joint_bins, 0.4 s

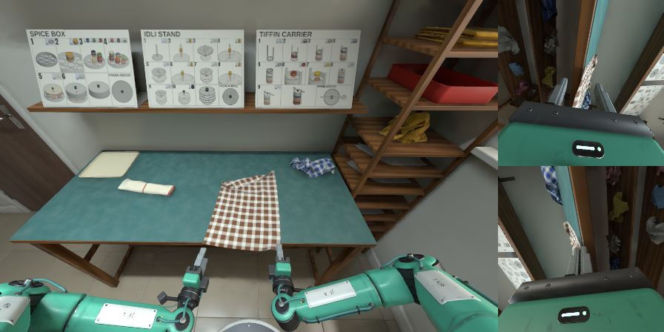R joints 37 32 -110 111 -47 -97 21, 435 -118 789, 97 -5 -23, -23 0 -97, 2. L joints 29 46 -105 116 -60 -81 23, 404 173 788, 97 -11 -22, 22 -2 97, 54. Torso joints 697. Base. Head 0 42. Camera 137 1 1495, 74 0 -67, 0 -100 0

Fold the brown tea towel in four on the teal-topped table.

127 127 128 126 127 128 129 0 128 128 128 128 128 128 128 125 128 128 128 128 128 128
